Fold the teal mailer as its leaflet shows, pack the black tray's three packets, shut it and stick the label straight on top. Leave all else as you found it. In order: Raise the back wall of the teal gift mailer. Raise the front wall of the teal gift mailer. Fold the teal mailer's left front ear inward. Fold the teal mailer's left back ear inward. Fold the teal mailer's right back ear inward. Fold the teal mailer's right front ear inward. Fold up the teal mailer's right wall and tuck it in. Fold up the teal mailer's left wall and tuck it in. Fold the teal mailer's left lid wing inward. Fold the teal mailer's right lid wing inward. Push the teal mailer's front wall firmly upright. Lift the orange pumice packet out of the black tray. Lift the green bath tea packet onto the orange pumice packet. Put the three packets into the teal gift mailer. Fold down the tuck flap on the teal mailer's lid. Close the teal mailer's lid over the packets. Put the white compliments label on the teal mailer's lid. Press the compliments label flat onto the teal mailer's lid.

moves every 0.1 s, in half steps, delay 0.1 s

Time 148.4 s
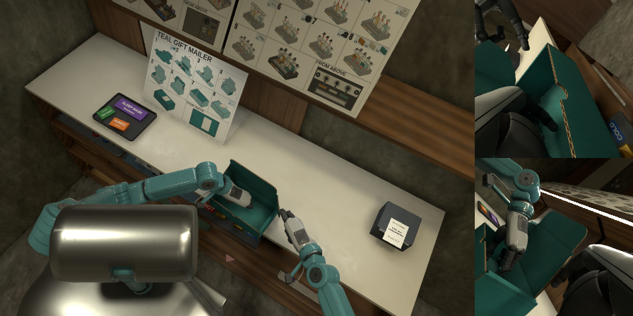C558 R549760355486578561467438571033t515514625i515580625m506543574e579722241 L515781380508597524405500531030t515485625i515423625m506456574e420742364

R500502504
Ri501499500 Li500496501
Lt502494500
R500502502 Li500496501
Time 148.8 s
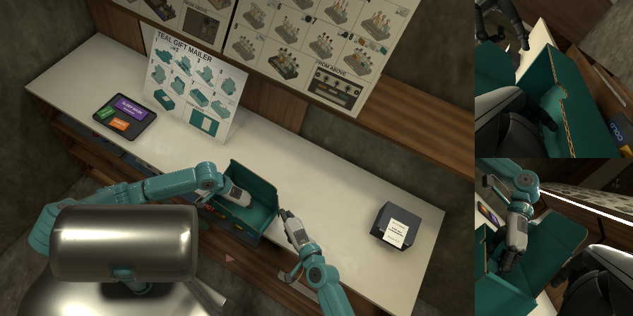C558 R549760356486578561467438571033t515514625i515580625m506543574e579722242 L515781380508597524405500531030t515485624i515423625m506456574e420742364

R486504502e496508502
R469506504e482528500 Lt503493500
R466502514
R471496523 Li500495500
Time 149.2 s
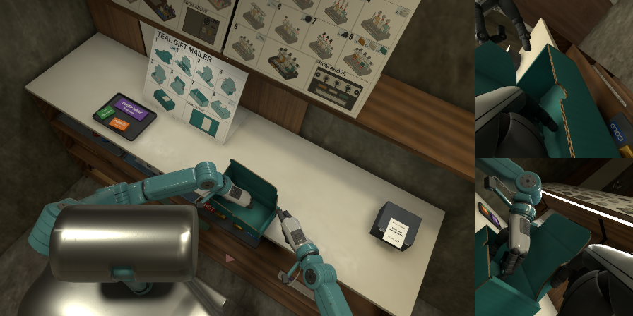C558 R546760356486578561467438571033t515514625i515580625m506543574e578725242 L515781380509597524405501532030t515485624i515423625m506456574e420742364

R479492538
R484490550 Lt503493500
R493492558i500502501 Lt503493500
R499498558i500503501
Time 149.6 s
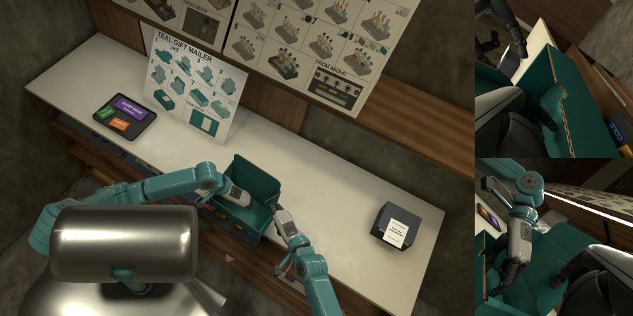C558 R541759362486578561467438571032t515514625i516577625m506543574e572733247 L515781380508597524405500532030t515484624i515423625m506456574e420742364

R504504549i500504501 Lt503493500i500496501
R507506539i500505500
R507504525i499504500
R506504515i499504500 Lt503492500
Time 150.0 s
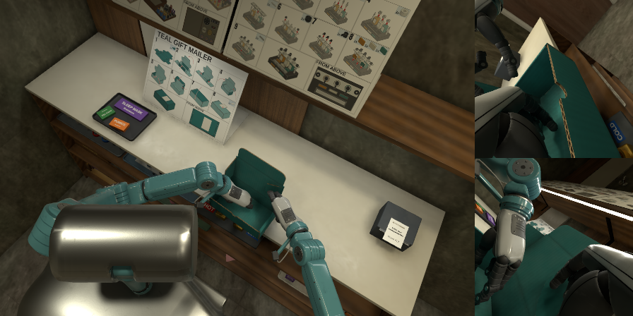C558 R540758372486578561466438571032t515514625i516578626m506543574e571734256 L514781380508597524405500532030t515484624i515423625m506456574e420742364

R505504505i499505500
R502504498i499505500
R499502488i499505500
R499500478
